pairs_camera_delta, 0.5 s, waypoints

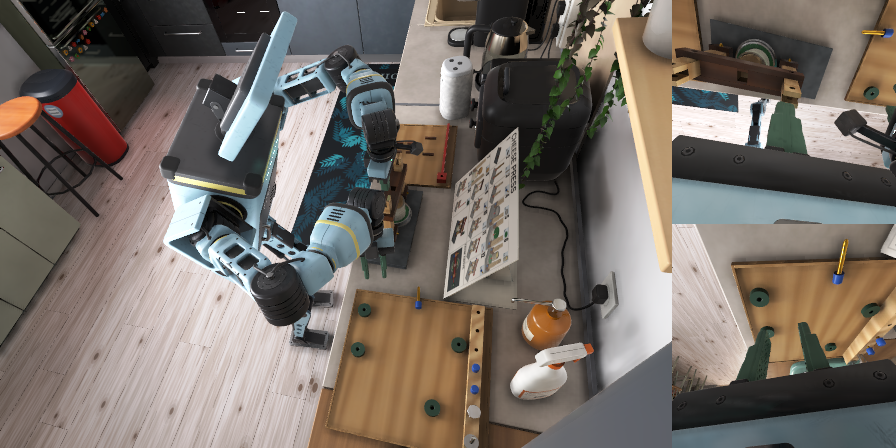R 103 128 1095, 15 85 50, 99 -8 -15, 34. L 133 -104 1127, 16 57 81, -30 81 -51, 0. Base. Camera 2028, -17 -56 -81

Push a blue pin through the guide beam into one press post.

R: position x=+16 y=+9 z=-3 rotation rx=+5.9 ry=+19.8 rz=+27.9 | L: position x=+1 y=+17 z=+11 rotation rx=+1.5 ry=+5.5 rz=+7.2 | base forward=+0 left=+0 turn_left=+0.0
